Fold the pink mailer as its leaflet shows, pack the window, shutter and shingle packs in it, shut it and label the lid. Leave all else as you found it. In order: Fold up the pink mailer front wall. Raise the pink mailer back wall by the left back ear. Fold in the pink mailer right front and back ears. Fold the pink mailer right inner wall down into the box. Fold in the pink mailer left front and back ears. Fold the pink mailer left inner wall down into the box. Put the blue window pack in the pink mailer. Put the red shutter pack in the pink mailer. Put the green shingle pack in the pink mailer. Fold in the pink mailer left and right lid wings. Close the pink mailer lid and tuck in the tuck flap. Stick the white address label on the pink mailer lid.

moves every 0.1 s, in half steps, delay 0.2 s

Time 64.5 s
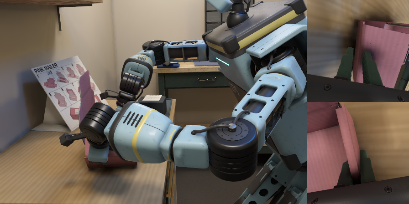C514 R457613547465594495495503600009e497542622 L457598478487569571509429570030e533565404

R501508496505502497500 L496492540503500510515
L494490549490498511500e482490509
R501508498501500498500 L490490550480496509500
L491496544473494509500
L490504534471492508500
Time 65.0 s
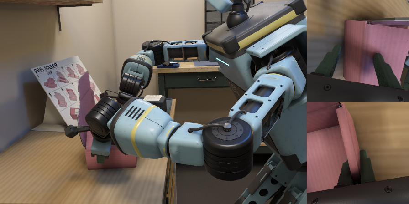C514 R456613547465594498496500600009e496541620 L456597486481570568513433573058e531565406

L488510534470492506503
L487514538472492503500
L493522529472490503500
R501508498499500498510 L501528510469490502491
R501506498497500497505 L506530498468490502500
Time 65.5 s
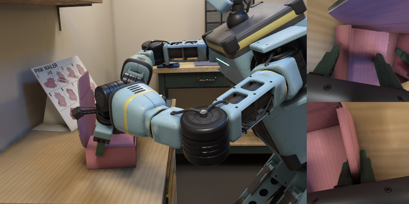C514 R456613547465594498496500600009e496541620 L454598497473584547511454588061e521561413

R498498501493498498510 L507528494466488503484
R499494502490498501500 L508526492464488503500
R502486501490500501500 L510526491465488501492
R509446504 L512528491471490501495
R513402511499500498504 L514530492479494499500
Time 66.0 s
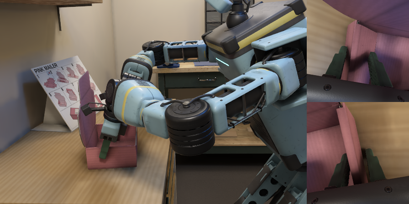C514 R457613547466594493495505600028e497542622 L455604496467593516502484599033e515558420

R516390531501500496500 L517530493485494500500
R516408560500502494507 L516530498489496499488
R512444592502504491500 L510520497494498500500
R507478614503504489507e551486582 L502510493498500501480
R508494624503504489500e560494586 L501510489e504498493
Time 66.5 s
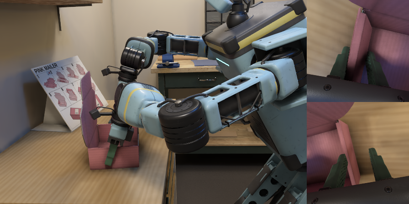C514 R460590556469595492496507600039e501532632 L459611494465594499497499600028e512559425

R514494624503504489507e565500580 L501510489498502501490
R530496620501504489500e572504578 L499508490497500503493
R547502616503504487507e581510578 L499508488497500503493
R557500613503504487500e585508571 L499508490498500501493
R558498611503504489507
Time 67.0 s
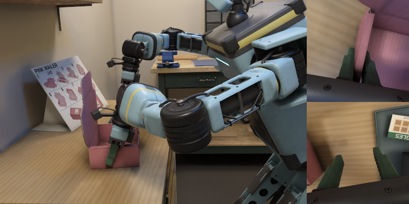C514 R467588592480598496501504600060e523531658 L459611493463593500497499600013e513559423

R560500610501504489500
R560502610501504487508 L499506496498500499495
R560502610503504487500 L499506496499500498495
R560500610503504489507
R560500610503504489500
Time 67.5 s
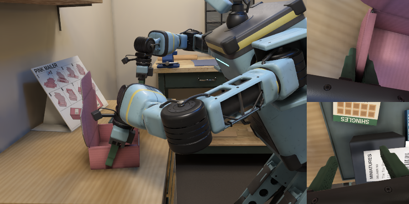C514 R482588619489599498505503600075e544534671 L459611492463593499497500600009e513559423

R560502610503504487507
R558500611501504487500
R554500604501504489500
R535500563
R512500522
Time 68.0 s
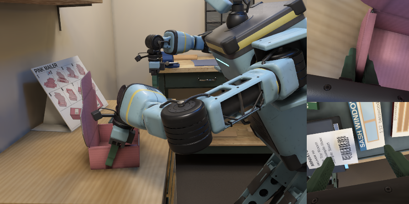C514 R498588650499600499509501600089e569539677 L459611492463593499497500600009e513559423

hold
hold
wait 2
R499500498
R501498498
hold
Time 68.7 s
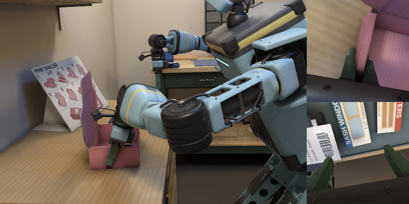C514 R501588655501600500509500600089e574540677 L459611492463593499497500600009e513559423

hold
hold
L495506497499500513508
L491504496498500525500
L489504497498500532508
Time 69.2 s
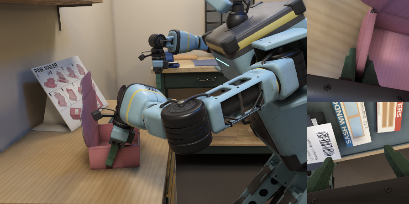C514 R501587655501600500509500600089e575540677 L459611492462593499497500600009e513559423

L491506496498500532500
L491508498498500532500
L491510498499500529500
L496512499499502521500
hold
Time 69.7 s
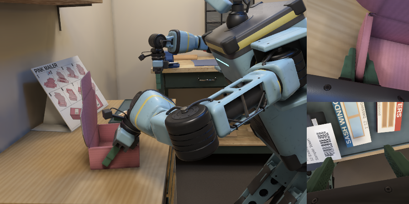C514 R501587655501600500509500600089e575540677 L456610492439579498496500600010e516561420

hold
L501518498500500506500
R478502502 L508512498500500500516
R437506504 L518500499499500490500
R408512506500498500497 L525466500500498484522
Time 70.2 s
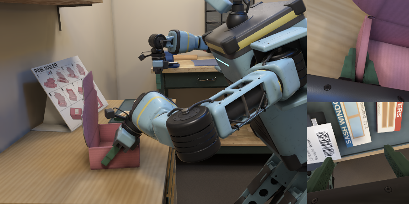C514 R501587655501600500509500600089e575540677 L456610492436577498497500600010e516562420

R400514506500496500497 L525416500504496482500
R415526506e421484484 L521394494509486479505e495470495
R435546505 L515402486516472475500e491450498
R458568505 L507426480522460474503
R482590503 L500442475524452475500
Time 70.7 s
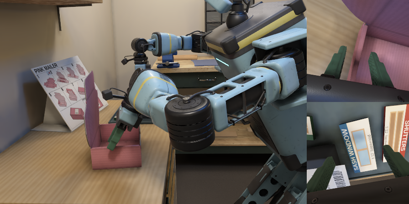C514 R479593656501600500508500600086e555537675 L462594491451587498489496599041e515556419

R496584501 L498458476526452474500
R502562501 L496462476525452477500
R500536500500500500479 L496466476525450477503
R500516500 L494468477525450477500
R501496502 L493468475525452477500
